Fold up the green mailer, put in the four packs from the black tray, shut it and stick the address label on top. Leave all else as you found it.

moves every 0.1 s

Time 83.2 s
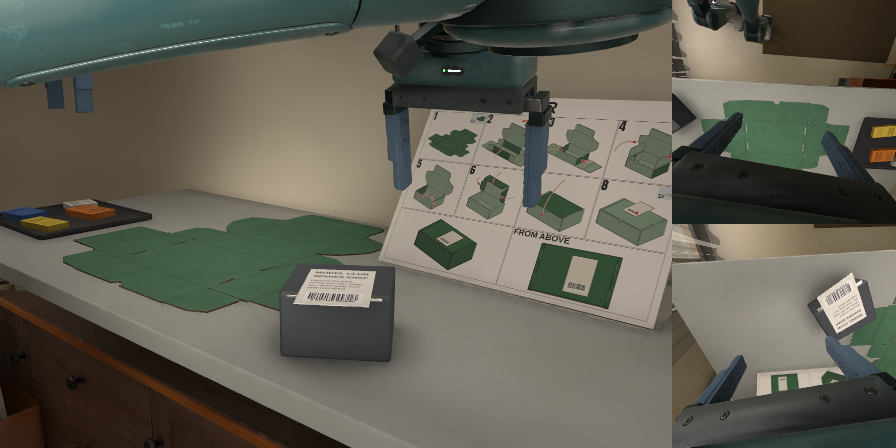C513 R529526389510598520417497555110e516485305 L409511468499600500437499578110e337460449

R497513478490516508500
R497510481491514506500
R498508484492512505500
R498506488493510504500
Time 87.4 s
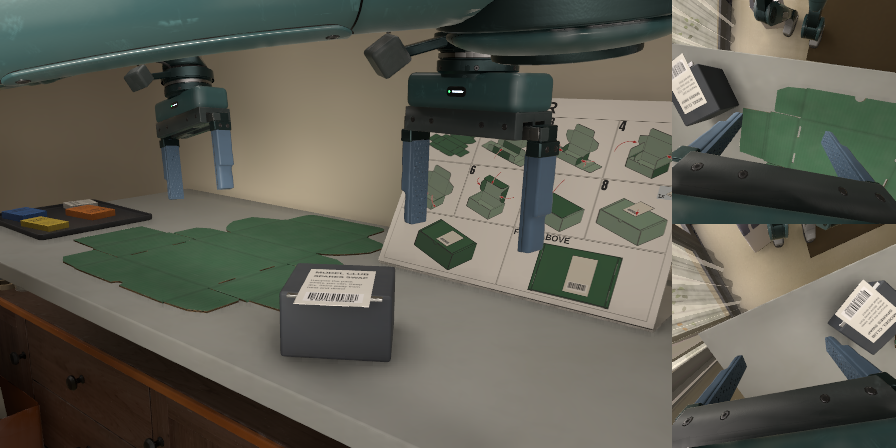C513 R528532378500600500437500578110e517486305 L455538458508597479432521570110e375499466

L517491500512505505500e524480497
L514490501511504504500e521479496
L511490501509504503500e517482496
L509491501508503502500e513485496
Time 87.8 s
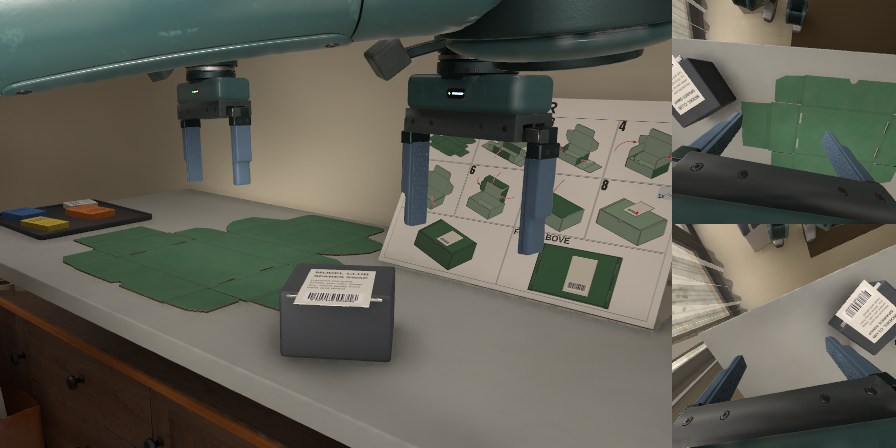C513 R528532378500600500437500578110e516486305 L460534458502600494436506577110e384490464

L507493502507502502500
L504495502505501501500
hold
L500499500
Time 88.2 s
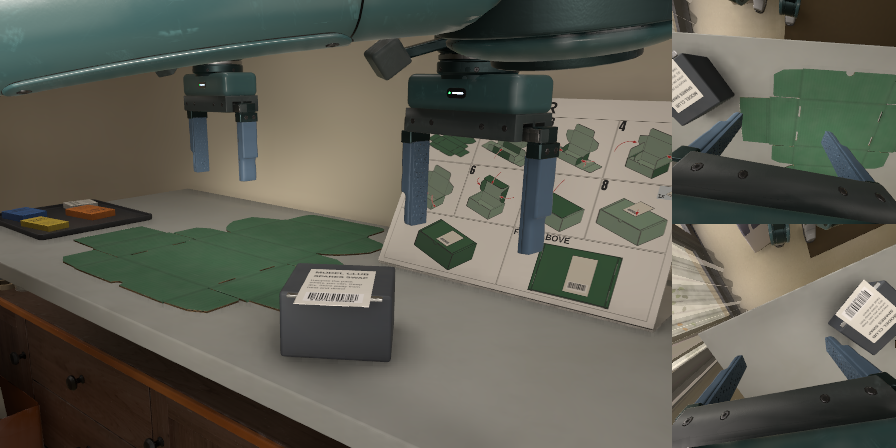C513 R528532378500600500437500578110e517486305 L462532459500600500437500578110e387487463

hold
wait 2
B501503501
B503507502
B505512504
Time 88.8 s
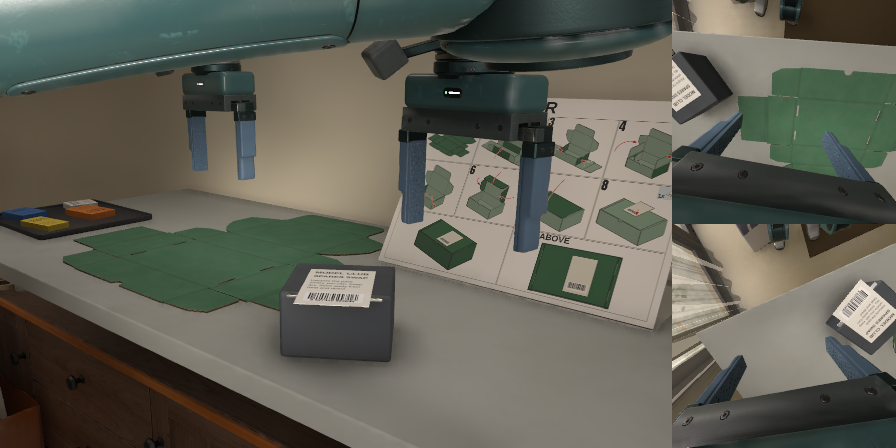C513 R527532380500600500437500577110e516486306 L461532461500600500437500577110e386487464

B506516505
B507520507
B509523508
B511527509
